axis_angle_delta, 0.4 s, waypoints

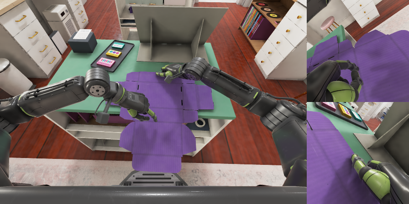R 567 -82 732, 13 5 -99, 88 45 14, 0, tips 64 95 80, 23 80 105, 5 84 111, -13 79 106, -31 68 91. L 344 55 757, -1 2 -100, -9 100 2, 0, tips 33 -78 94, 29 -109 121, 6 -40 64, -9 -38 59, -21 -37 55. Base. Head 0 55. Camera 94 0 1227, 57 0 -82, 0 -100 0

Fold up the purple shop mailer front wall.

right position: 0.0 0.0 0.0; gripper: 0.1; thumb: 0.0 0.0 0.0; index: 0.0 0.1 0.0; middle: 0.0 0.0 0.1; ring: 0.0 0.0 0.0; little: 0.0 0.0 0.0
left position: 5.7 -2.7 1.7; rotation: 0.25 0.06 0.97 16.2; thumb: 0.1 0.0 0.0; index: 0.0 0.0 0.0; middle: 0.0 0.0 0.0; ring: 0.0 0.0 0.0; little: 0.0 0.0 0.0
base: 0.0 0.0 0.0
